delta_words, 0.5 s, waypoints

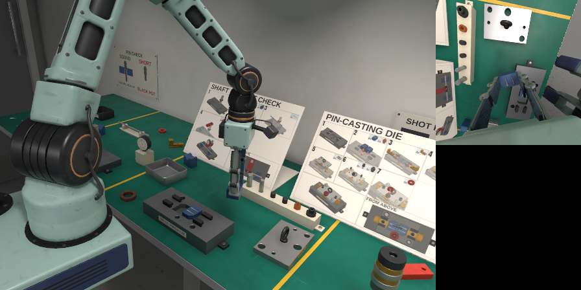R 71 460 765, 1 100 0, -27 0 -96, 43. Base. Camera 601, 2 42 91, 100 -5 0

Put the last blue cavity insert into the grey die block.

R left 128 down 24 away 15 cw 23 close 11
